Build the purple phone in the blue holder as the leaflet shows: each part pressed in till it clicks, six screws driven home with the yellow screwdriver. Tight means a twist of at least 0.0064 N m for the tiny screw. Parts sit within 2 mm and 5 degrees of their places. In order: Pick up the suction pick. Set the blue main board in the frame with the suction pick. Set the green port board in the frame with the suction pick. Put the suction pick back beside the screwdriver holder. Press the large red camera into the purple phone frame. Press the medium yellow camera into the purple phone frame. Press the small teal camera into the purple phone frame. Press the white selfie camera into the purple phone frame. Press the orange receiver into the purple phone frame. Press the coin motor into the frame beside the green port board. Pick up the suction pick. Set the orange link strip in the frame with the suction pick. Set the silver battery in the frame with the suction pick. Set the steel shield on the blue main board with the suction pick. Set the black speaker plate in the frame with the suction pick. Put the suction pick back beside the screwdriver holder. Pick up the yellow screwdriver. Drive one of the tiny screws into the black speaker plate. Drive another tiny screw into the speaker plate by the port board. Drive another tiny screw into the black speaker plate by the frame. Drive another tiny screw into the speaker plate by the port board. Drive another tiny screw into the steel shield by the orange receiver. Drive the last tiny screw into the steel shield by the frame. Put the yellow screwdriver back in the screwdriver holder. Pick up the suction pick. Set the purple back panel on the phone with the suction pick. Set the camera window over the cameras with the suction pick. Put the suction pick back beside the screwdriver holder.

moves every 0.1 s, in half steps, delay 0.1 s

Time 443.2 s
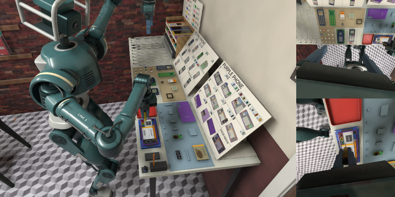C541 R491674416501600500599500511013e464632347 L499597507500600499489499401110e448567557

R500496500500460502500
R500494500500416500500
R498496500500394500500
R498496500500390500500
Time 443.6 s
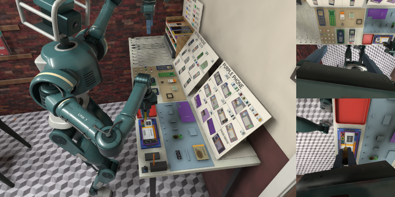C541 R491673416500600500584500555013e465631347 L499597507500600499489499401110e448567557

R500496500500390500500
R500496498500398500500
R500498498502434500500
R500500500502474500500
